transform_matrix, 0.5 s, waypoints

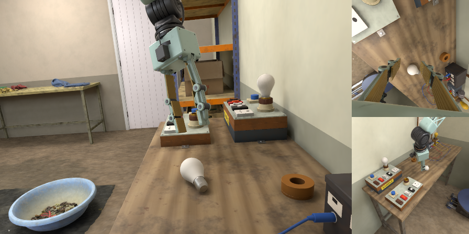R 619 572 118, 16 -40 -90, 77 -52 37, 70. Base. Camera 636 -70 294, -8 97 -25, 99 6 -9
matrix: 0.619 0.769 0.162 0.619 0.754 -0.523 -0.398 0.572 -0.221 0.368 -0.903 0.118; gripper: 0.070
base: 0.000 0.000 0.000

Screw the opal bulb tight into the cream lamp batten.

matrix: 0.072 0.976 0.206 0.616 0.865 0.041 -0.499 0.518 -0.496 0.214 -0.842 0.113
